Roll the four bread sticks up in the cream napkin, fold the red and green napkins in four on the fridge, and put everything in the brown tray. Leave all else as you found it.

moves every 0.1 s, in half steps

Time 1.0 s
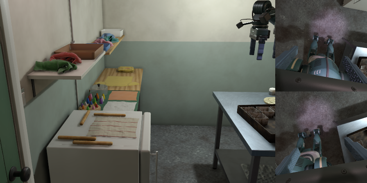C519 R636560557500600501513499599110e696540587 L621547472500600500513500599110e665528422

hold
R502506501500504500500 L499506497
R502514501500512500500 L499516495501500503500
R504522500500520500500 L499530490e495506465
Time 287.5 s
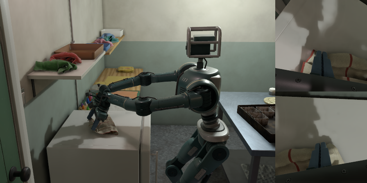C519 R419683660449585486472500596001e513626700 L433682619457589487472500596002e508627572

R518472506503500490500 L515472506501500498500
R516478505502500492500 L514478504501500498500
R512486503501500494500 L511486502
R507494504
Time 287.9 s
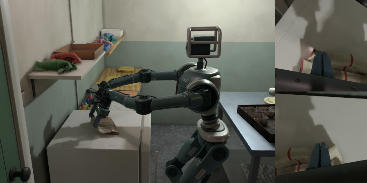C519 R422678661454588487472499596001e513623703 L436678620458590488472500596002e508625570

R502498501
L500500500
hold
hold
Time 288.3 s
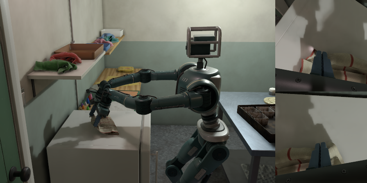C519 R422678661455588487472500596001e513622703 L436677620458590488472500596002e508625570

R502496501 L502496501
R504490500 L503492502
R508484502501500498500 L508486502e501488494
R511480504 L511482502e499482495
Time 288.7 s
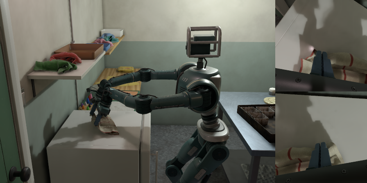C519 R423675661455588488472499596001e513621704 L437675621458590488472500596002e508624570

R516480505502500497500 L512480503
R516480505 L513480505
R514476504 L513478505
R516482505499500497500 L516482505
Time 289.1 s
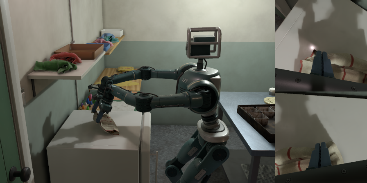C519 R427671662456589488472499596001e514619708 L440671622458590488472500596002e508621568

R518482506 L516482505
R519480507e503480523 L517480503
R519482507 L519482504
R519484507 L520484505
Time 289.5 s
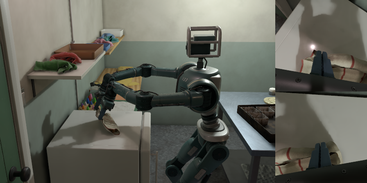C519 R431667664457590488472500596001e515615713 L444667623458590488472500596002e509618567

R520488505 L521488508
R520488505501500503500 L521488508499500502500
R520492505 L520492505
R516496505 L516496505
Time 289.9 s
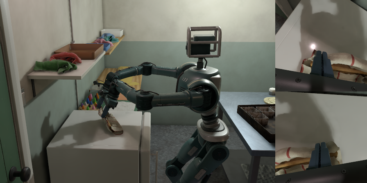C519 R435665665456589488472499596001e516613719 L448665624457589487472500596002e509617565

R510498503 L508498502
hold
hold
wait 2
R497504498 L496504500
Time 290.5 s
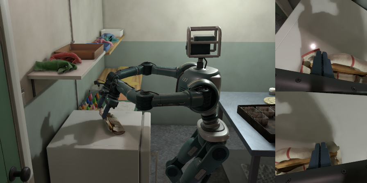C519 R436664665456589488472499596001e516613720 L449665624457589487472500596002e509617565

R490510497500500496500 L492508498502500497500
R486516496502500492500 L489514496502500492500
R486518496502500492500 L488518497502500492500
R490520497502500492500 L489522498503500490500
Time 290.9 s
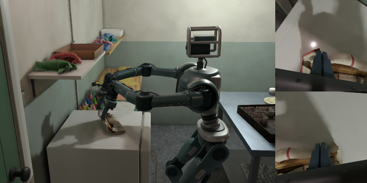C519 R433667664460591489472499596001e515615715 L447667624461591488472500596002e509619566

R494520499503500490500 L494522499504500489500
R496524500505500484500 L497524498504500486500
R498526499507500481500 L498526499506500482500
R502526501508502479500 L503524502506500478500
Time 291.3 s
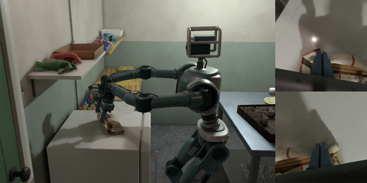C519 R432672664470595492472499596001e513618706 L446673623471595492472500596002e508621569

R506522501509502477500 L508520502507500476500
R511516504507500481500 L512516503505500480500
R514510504505500484500 L512510503505500484500
L510502503
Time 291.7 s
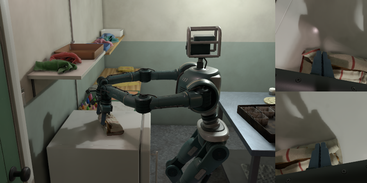C519 R435676665484599496473499596001e513619694 L448676624486599496472500596002e508624572

L503500502
hold
R500498500500500500500
hold
R500502500 L500502500
